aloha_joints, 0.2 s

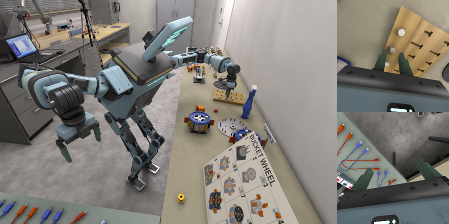R joints 75 125 -37 110 117 -93 -3, 274 -577 240, 0 0 -100, 0 100 0, 110. L joints 132 70 -106 90 94 -85 44, 512 483 64, 0 0 -100, -42 91 0, 30. Torso joints 357. Base. Camera 753 -788 708, -43 70 -57, 84 54 3
[2.305, 1.222, -1.851, 1.570, 1.636, -1.476, 0.774, 0.28, 1.308, 2.173, -0.649, 1.915, 2.037, -1.621, -0.044, 1.00, 0.357, 0.000, 0.000, 0.000]

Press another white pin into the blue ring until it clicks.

[2.282, 1.220, -1.853, 1.570, 1.628, -1.451, 0.777, 0.28, 1.308, 2.173, -0.649, 1.915, 2.037, -1.621, -0.044, 1.00, 0.357, 0.000, 0.000, 0.000]
